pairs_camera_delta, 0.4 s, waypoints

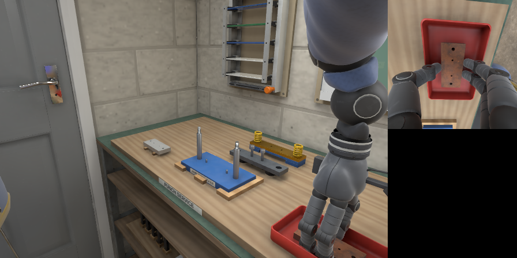R 253 207 482, -1 95 32, -78 19 -59, 47, tips 0 -36 176, 15 34 178, -15 34 178. Camera 1170, -2 -94 -34

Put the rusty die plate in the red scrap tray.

position x=+0 y=-11 z=-4 rotation rx=-0.1 ry=+0.0 rz=+0.1 grip=+9 thumb thumb_x=+0 thumb_y=-4 thumb_z=+1 index index_x=+0 index_y=+5 index_z=+0 middle middle_x=+0 middle_y=+5 middle_z=+0
